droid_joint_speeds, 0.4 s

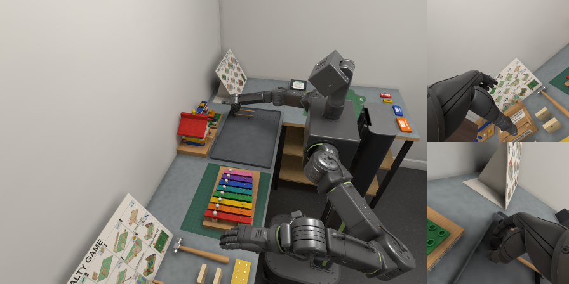R joints 58 48 -68 45 37 -65 104, 589 -566 806, 20 0 -98, 0 -100 0, 36, tips 12 15 105, 20 64 105, 5 63 105, -8 34 56, -18 33 50. L joints 105 128 -68 112 109 -69 -15, 280 551 1180, 35 0 -94, -94 0 -35, 81, tips 13 10 103, 18 -89 104, 3 -90 105, -11 -90 102, -24 -88 86. Torso joints 719. Base. Camera 210 885 1845, 26 -71 -66, -95 -30 -7

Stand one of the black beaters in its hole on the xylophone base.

[0.00, 0.00, 0.00, 0.00, 0.00, 0.00, 0.00, 0.73, 0.005, 0.024, 0.001, -0.004, -0.011, 0.002, -0.006, -0.013, 0.002, 0.000, 0.000, 0.000, 0.000, 0.000, 0.000, 0.00, 0.00, 0.00, 0.00, 0.00, 0.00, 0.00, 0.00, 0.000, 0.000, 0.000, 0.000, 0.000, 0.000, 0.000, 0.000, 0.000, 0.000, 0.000, 0.000, 0.000, 0.000, 0.000, 0.000, 0.000, 0.000, 0.000]
